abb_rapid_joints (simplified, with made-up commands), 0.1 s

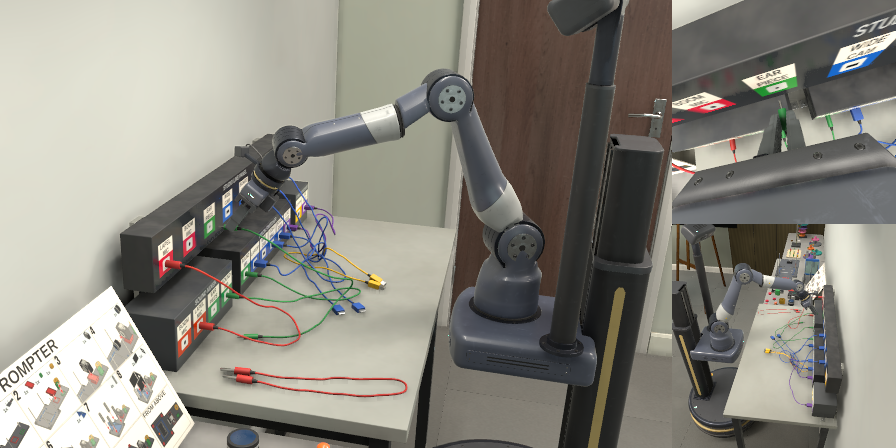R joints -20 34 70 -16 44 28, 656 176 201, 57 1 -82, 2 -100 0, 10. Torso joints 422. Base. Camera 92 1609 758, 21 -92 -34, -97 -24 3
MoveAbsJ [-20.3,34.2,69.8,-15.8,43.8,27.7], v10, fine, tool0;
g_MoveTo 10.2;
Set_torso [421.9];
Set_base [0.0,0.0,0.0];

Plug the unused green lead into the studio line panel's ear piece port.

MoveAbsJ [-19.8,35.8,68.1,-15.5,43.5,26.9], v100, fine, tool0;
g_MoveTo 0.3;
Set_base [0.1,0.0,0.0];
